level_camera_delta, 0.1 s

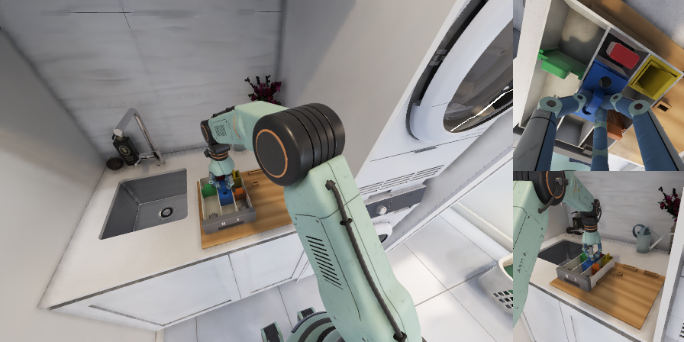R -130 525 468, -1 100 -3, 96 2 29, 7, tips 0 -18 146, 6 7 143, -5 7 144. Base. Head -18 43. Camera 609, 0 69 73, 100 0 0

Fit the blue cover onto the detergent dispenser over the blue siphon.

R500506500500500500499t500523487i482487486m518486485 E500500
